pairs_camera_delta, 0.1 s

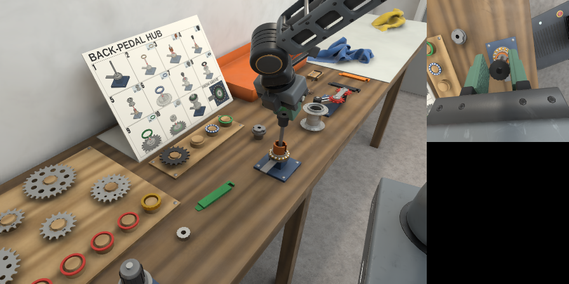R 167 -77 740, 35 48 80, 74 39 -55, 31. Camera 548, -2 -81 -59

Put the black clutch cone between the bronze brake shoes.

position x=+0 y=+21 z=+15 rotation rx=+0.0 ry=+0.0 rz=-0.1 grip=-5
